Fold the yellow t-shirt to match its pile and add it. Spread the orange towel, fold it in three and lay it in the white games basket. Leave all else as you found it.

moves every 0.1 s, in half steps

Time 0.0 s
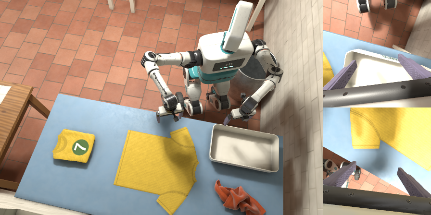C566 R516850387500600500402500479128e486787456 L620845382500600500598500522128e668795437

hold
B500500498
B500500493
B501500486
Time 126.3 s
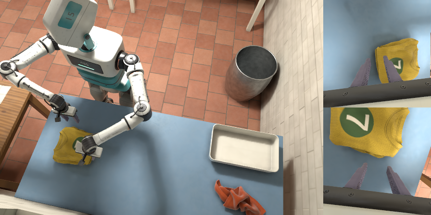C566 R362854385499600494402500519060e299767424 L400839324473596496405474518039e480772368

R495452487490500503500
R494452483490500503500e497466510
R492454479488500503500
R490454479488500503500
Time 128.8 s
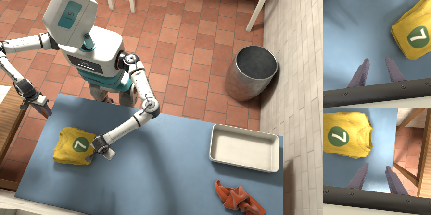C566 R330824387498599488404501529053e281756450 L426839327491600501421492561048e492770372

R448478517504506500497 L550500505497524490500
R452482516504506500500 L544498504499522490500
R459484514504504500500 L538500502499520492500
R471488509504502500500 L526500502499514494500
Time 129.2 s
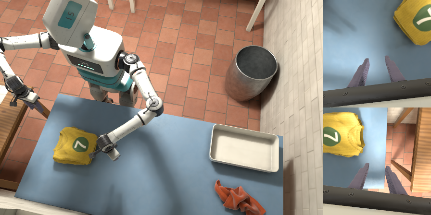C566 R320820390497600491405500532050e278757457 L436839327498600500433499574048e496770374

R484494505502502500500e497496512 L516500501500508496500
R492498503e499496506
Re500496504 L502500500
hold
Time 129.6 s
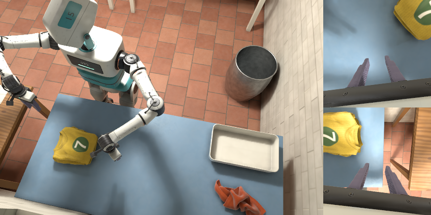C566 R317819391497600492406500533050e278756459 L438839328500600501436500577048e497770374

hold
B499500500
B492500500
L500500500 B480500500
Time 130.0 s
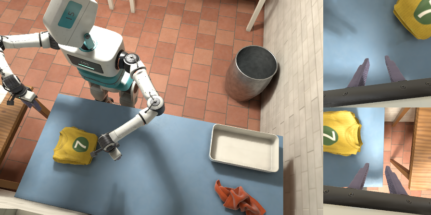C566 R318820392497600492406500533050e278756460 L438839328500600501436500576048e497770375

B465500500
B453500500
B445500500
B442500500
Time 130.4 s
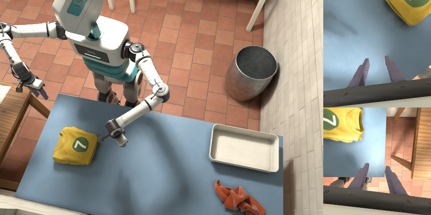C566 R325819413497600492406500533050e285756478 L446839350500600501436500576048e503770393

B442500500
B446500500
B454500500
B465500500
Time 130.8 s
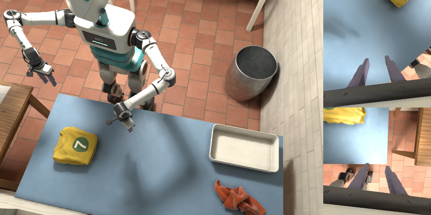C566 R332819433497600492406500533050e293756501 L453839369500600500435500576048e512770416

B479500500
B492500501
B500500504
B502500510
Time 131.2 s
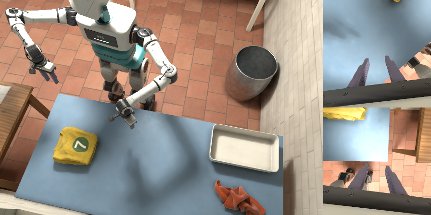C566 R335819437497600492405500532050e294756505 L456839374500600500435500576048e514770422

B502500517
B501500524
R502500498 L502500500 B500500531
B500500538
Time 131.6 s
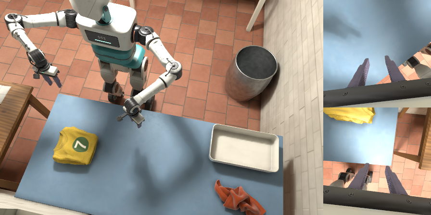C566 R342819429498600492403500524050e296756495 L468839377500600501429500570048e521770427

L502500500 B501500544
L502500500 B502500549
B502500554
B502500560
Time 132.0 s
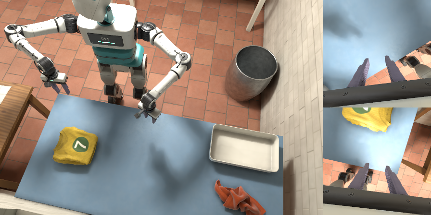C566 R355819418499600492401500511050e301756475 L487839383500600500420500560048e534770442

R502500500 B502500565
L502500502 B502501568
B502501572
B503500575
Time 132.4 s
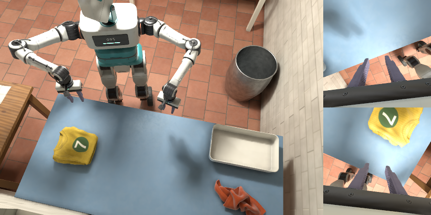C566 R382819403501600492401500487050e314756449 L518839401500600500408500539048e548770466

L500500500 B503500578
B503500580
B502500582
B502500583
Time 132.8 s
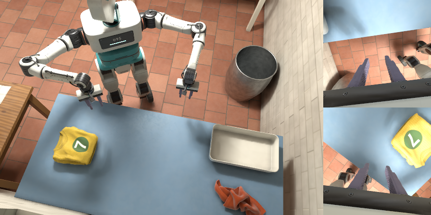C566 R412819395503600492407500463050e334756423 L545839426500600500401500515048e558770496

B503500583
B503500582
B503500581
B503501580
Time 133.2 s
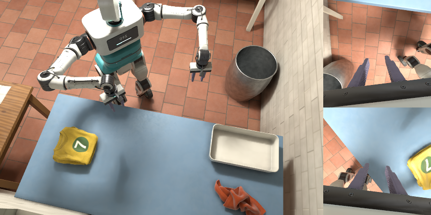C566 R444819394505600493419500441050e362756402 L564839458500600500400500490048e560770529

B503501579
B502500576
B502500573
B502500569
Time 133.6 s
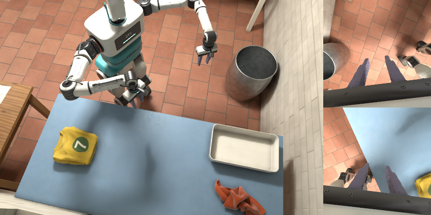C566 R473819401506600494435500424050e392756389 L575839491500600500405500468048e554770559

B503500565
B502500560
B502500555
B502500550
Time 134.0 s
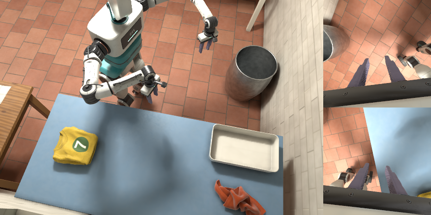C566 R493819410507600496450500414050e417756384 L578839517500600500413500451048e544770581

L500500498 B502500544
B501500538
B501500532
R498498500 B501500526
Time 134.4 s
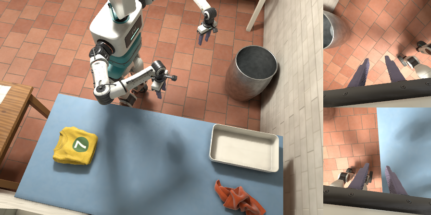C566 R505819418508600496460500408050e434756383 L578839533500600500419500442048e536770594

B500500519
R498500498 L500500498 B500500511
B501500504
B505500501
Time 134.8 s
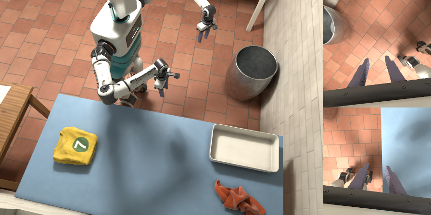C566 R508819420508600497462500407050e439756384 L577839537500600500421500439048e533770598

B512500500
B523500500
L502502498 B533500500
B541500500
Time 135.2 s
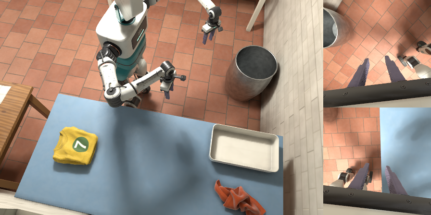C566 R518819416508600497462500407050e447756380 L588839533500600500421500439048e542770595

B548500500
B555500500
B560500501
B564500501
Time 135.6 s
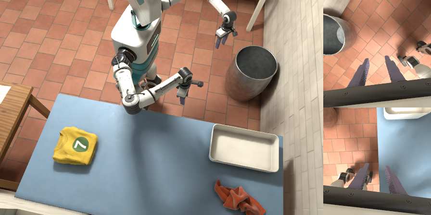C566 R542819406508600497463500407050e469756371 L611839524500600500421500439048e564770586

B567500500
B568500500
B566500500
B564500500
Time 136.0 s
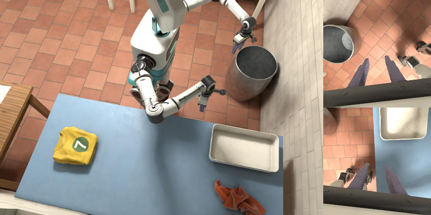C566 R569819395508600497463500407050e496756360 L638839512499600500421500439048e591770575

B561500500
B557500500
B550500500
B543500501
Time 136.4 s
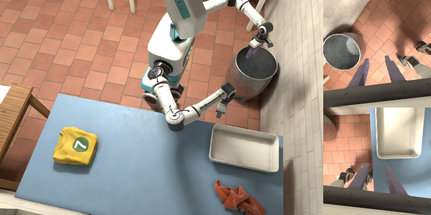C566 R590819387508600497463500407050e520756350 L659839504499600500421500439048e615770565

B535500501
B526500500
B516500500
B507500500
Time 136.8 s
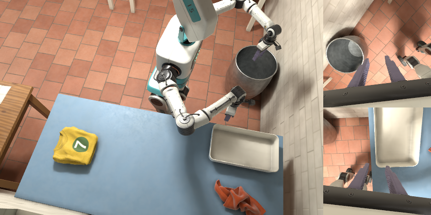C566 R602819382508600497463500407050e531756346 L670839500499600500421500439048e626770561

B502500496
B501500490
B503500483
B505500475
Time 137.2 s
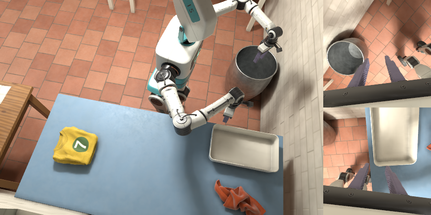C566 R598819379508600496459500409050e529756345 L672839494500600500419500442048e629770557

R500500498 L502500498 B506500467
R498500498 L500500498 B507500460
B508500454
L500500498 B509500448
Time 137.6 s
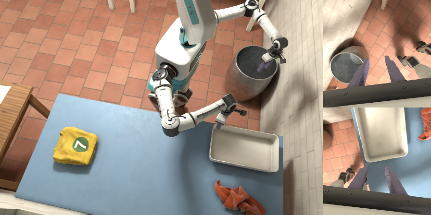C566 R589819370507600496449500414050e515756344 L675839476499600500413500451048e640770543

B510499443
B511499437
B512499432
B513499428
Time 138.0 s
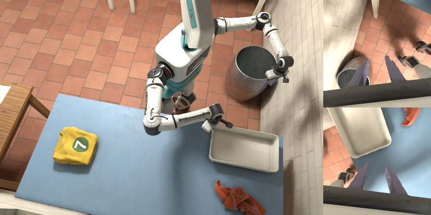C566 R569819355506600494432500427050e494756345 L676839440499600500404500471048e655770516

R498500500 B513499426
L498500498 B513499423
B514499420
B514499418
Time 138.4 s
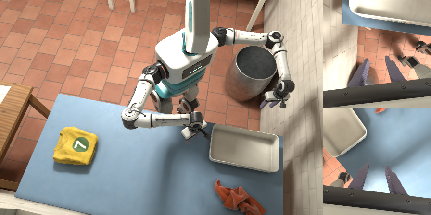C566 R543819344505600493416500445050e468756352 L667839401500600501400500495048e665770480

B514499418
R500500500500502500500 B514499418
B514499419
B514499420
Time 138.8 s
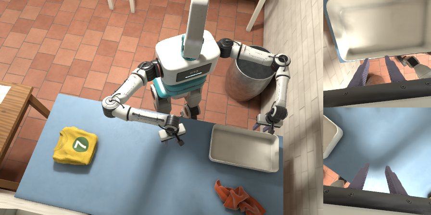C566 R518819340503600492406500466050e444756367 L652839368500600501402500517048e667770441

B514499422
B513499425
B512499429
B512500433
